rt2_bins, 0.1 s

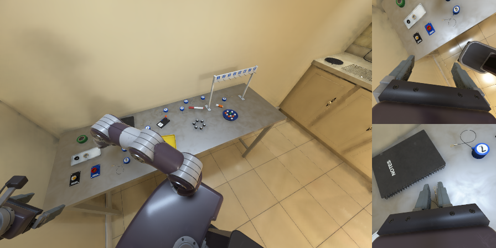R 610 -249 33, 31 -56 -76, -87 -49 0, 21. L 403 137 297, 37 -20 -91, -92 -23 -32, 94. Base. Head -58 51. Camera -18 -65 775, 33 -53 -78, -85 -52 0

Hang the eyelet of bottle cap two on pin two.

0 128 128 127 128 128 128 204 128 128 128 128 128 128 0 128 128 128 128 128
